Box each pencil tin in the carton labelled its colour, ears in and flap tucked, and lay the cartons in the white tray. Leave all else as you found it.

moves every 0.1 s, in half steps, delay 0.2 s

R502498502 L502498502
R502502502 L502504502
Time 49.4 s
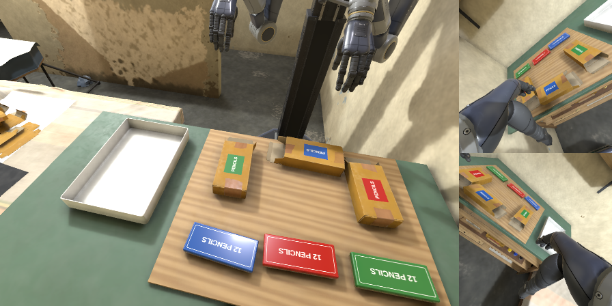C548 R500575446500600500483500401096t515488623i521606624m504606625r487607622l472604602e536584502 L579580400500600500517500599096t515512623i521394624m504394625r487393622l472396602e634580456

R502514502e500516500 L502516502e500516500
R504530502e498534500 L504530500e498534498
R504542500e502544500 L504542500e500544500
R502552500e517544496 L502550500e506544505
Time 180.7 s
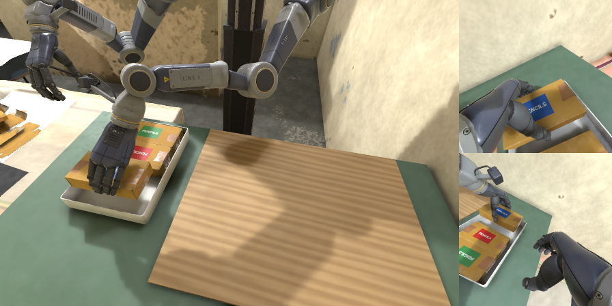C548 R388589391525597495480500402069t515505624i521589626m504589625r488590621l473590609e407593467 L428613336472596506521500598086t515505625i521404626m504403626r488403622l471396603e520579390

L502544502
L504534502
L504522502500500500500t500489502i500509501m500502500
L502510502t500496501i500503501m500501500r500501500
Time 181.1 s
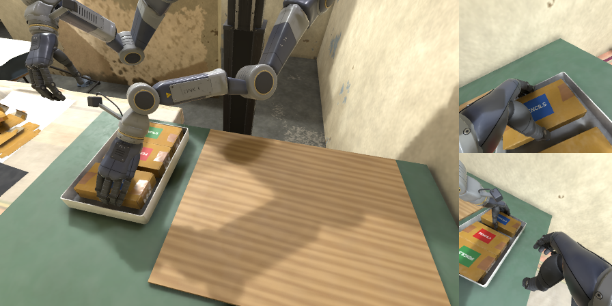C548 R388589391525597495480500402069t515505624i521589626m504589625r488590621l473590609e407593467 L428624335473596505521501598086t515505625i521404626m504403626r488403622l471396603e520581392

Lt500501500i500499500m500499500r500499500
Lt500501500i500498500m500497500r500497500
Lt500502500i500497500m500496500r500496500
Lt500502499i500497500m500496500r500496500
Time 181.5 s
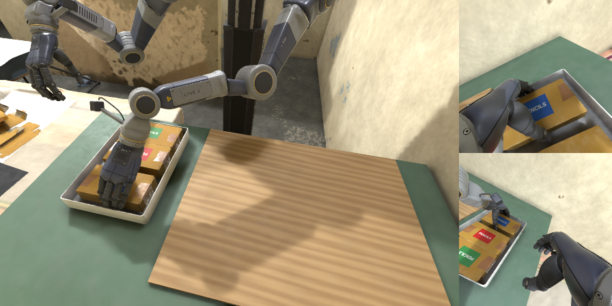C548 R388589391525597495480500402069t515505624i521589626m504589625r488590621l473590609e407593467 L428626335473596505521501598090t515508624i521403626m504402626r488403622l471396603e520582393

Lt500502499i500497500r500497500
L504498500
Lt500501500i500497499m500498499r500497500
Ll500501501
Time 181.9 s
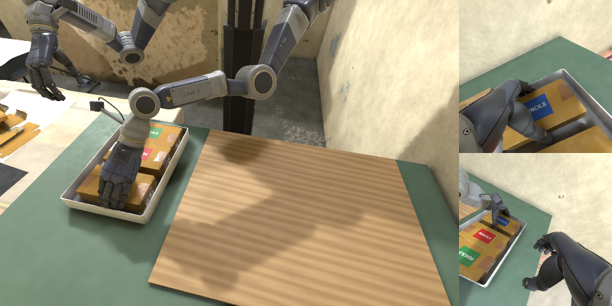C548 R388589391525597495480500402069t515505624i521589626m504589625r488590621l473590609e407593467 L428626335473596505521501598096t515510623i521398625m504398626r487398622l471396603e520582393

hold
hold
Lm500497500
hold
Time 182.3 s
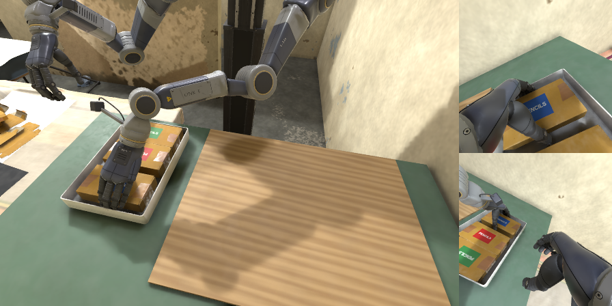C548 R388589391525597495480500402069t515505624i521589626m504589625r488590621l473590609e407593467 L428626335473596505521501598096t515511623i521396624m504397626r487396622l472398604e520582393

hold
hold
Lm500497499
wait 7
Lm499497500
hold
hold
hold
hold
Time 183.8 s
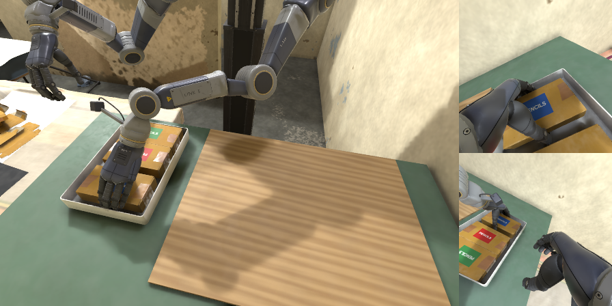C548 R388589391525597495480500402069t515505624i521589626m504589625r488590621l473590609e407593467 L428626335473596505521501598096t515511623i521396624m504396626r487396622l472398604e520582393

hold
L502476500m500499499
L502452500e500486486
L504430502m501501500
L507418507r500499500l500498499
L516414518
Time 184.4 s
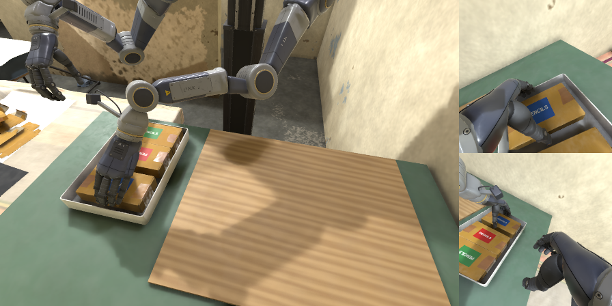C548 R388589391525597495480500402069t515505624i521589626m504589625r488590621l473590609e407593467 L428620335473596505521501598096t515511623i521396624m504395625r487396622l472398604e520581391

L529418531t501501500i500499500m500499500r500498500l500498499
L544428541
L551436548t500501500i500499500m500498500
L546452543t500501500
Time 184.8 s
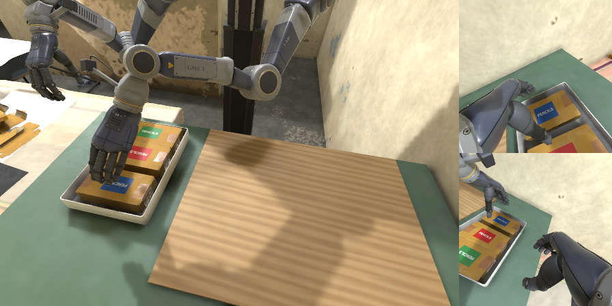C548 R388589391525597495480500402069t515505624i521589626m504589625r488590621l473590609e407593467 L432601340472596505521501598096t515511623i521395624m504395626r487394622l472396603e522580389

L535464532
L518482518
L507494507
hold
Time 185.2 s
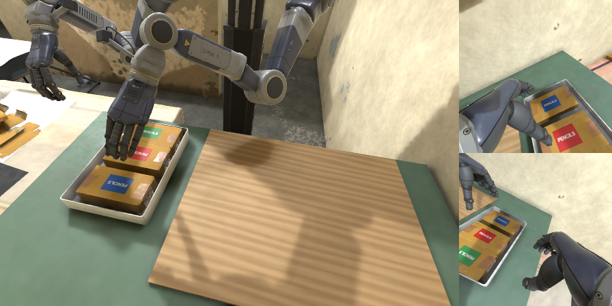C548 R388589391525597495480500402069t515505624i521589626m504589625r488590621l473590609e407593467 L441591348472596505521501598096t515512623i521395624m504394626r487393622l472396603e526583389

hold
hold
hold
hold
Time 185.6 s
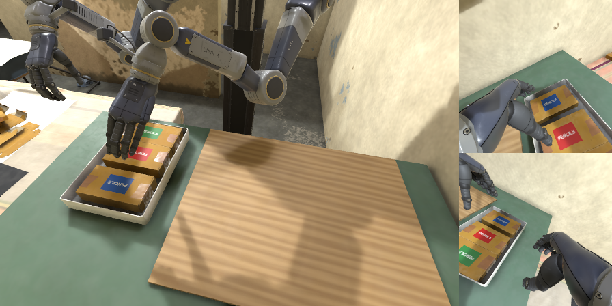C548 R388589391525597495480500402069t515505624i521589626m504589625r488590621l473590609e407593467 L441592348473596505521501598096t515512623i521395624m504394626r487393622l472396603e526584389

hold
hold
hold
hold
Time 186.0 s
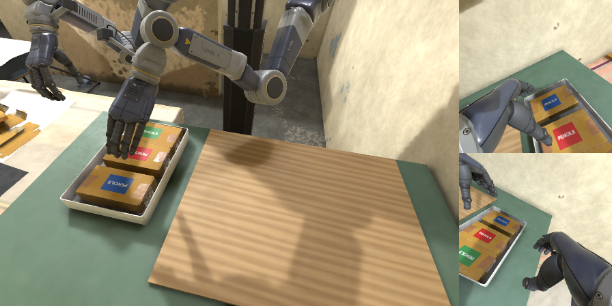C548 R388589391525597495480500402069t515505624i521589626m504589625r488590621l473590609e407593467 L441592348473596505521501598096t515512623i521395624m504394626r487393622l472396603e526583389

done
